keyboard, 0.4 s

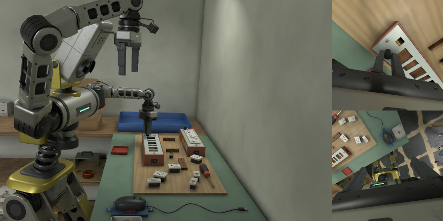R -115 99 1026, 0 100 0, -22 0 -98, 110. L -81 500 1697, 0 100 -1, 64 0 -77, 18. Base. Camera 1390, 1 22 98, 100 -5 0

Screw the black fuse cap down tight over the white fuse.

L> e26 z15
